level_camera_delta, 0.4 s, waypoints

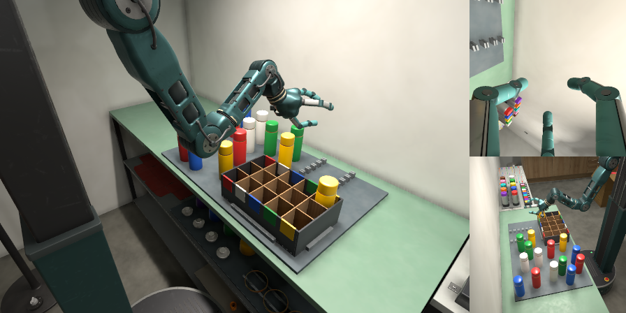R 277 320 818, 93 28 23, 27 -96 6, 75, tips 0 -46 152, 40 23 152, -40 23 153. Base. Camera 632, 0 52 85, 100 0 0

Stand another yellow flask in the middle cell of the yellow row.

R446502562461450488501t500500500i501501500m500501500 B500500500
